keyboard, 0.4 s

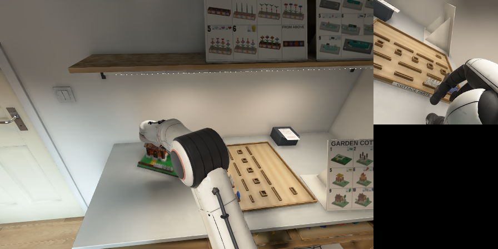R 44 629 586, 27 96 0, 94 -26 -20, 0, tips 23 66 173, 30 108 178, 8 51 102, -13 47 96, -28 49 86. Base. Camera 704, 0 54 84, 100 0 0

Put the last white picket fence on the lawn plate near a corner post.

> d86 f2 s18 e3
